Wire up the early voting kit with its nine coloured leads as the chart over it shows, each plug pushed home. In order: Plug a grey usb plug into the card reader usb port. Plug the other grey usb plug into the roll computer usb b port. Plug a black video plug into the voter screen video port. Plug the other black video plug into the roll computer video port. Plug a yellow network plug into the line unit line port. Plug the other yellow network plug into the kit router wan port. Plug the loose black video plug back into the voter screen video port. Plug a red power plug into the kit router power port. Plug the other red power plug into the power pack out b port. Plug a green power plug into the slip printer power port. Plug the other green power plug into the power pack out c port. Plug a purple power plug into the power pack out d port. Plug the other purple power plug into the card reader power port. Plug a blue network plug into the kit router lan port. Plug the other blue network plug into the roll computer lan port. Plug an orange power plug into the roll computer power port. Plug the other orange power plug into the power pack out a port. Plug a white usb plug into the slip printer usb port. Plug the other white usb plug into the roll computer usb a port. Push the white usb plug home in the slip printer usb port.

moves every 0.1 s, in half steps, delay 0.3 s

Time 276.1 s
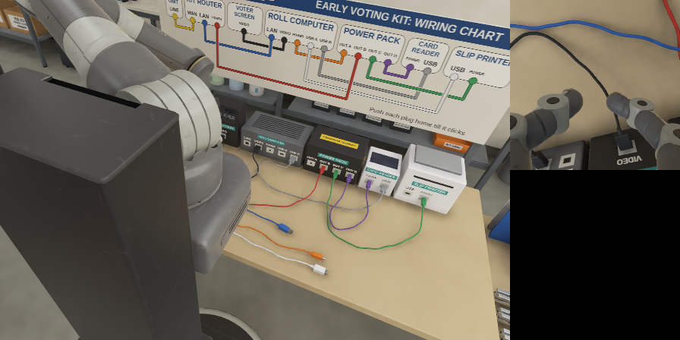C542 R473676469507600503437502578023t500476675i530624657m500522678r470625656e410547415

R570500420499538502500e533492523
R572500421499538502500e538496526
R571500422500540500500e546498529
R569502421498540499500e547500530
R570502420497538501500e552504534
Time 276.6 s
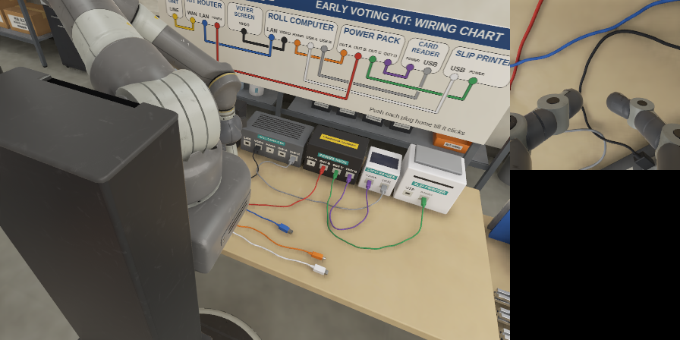C542 R493676447507600500470502595023t500476675i530624657m500522678r470625656e418544421

R572502421499538502500e564506537
R572500421500538500500e573506536
R569500421500538500500e577508533
R569502421500536500500e587514533
R568510423500530500500e585526532
